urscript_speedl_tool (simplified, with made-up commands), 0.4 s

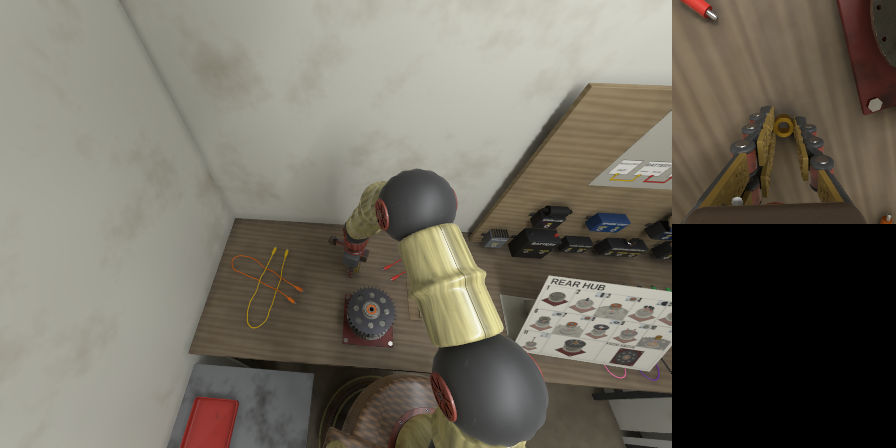R 63 947 436, 0 100 -1, -37 -1 -93, 20. Base. Camera 975, 0 82 57, 100 0 0

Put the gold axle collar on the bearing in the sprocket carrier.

speedl(in_tool([0.026, 0.036, -0.178, 0.00, 0.00, 0.00]), a=5)
rq_move(255)
set_base([0.000, 0.000, 0.000])
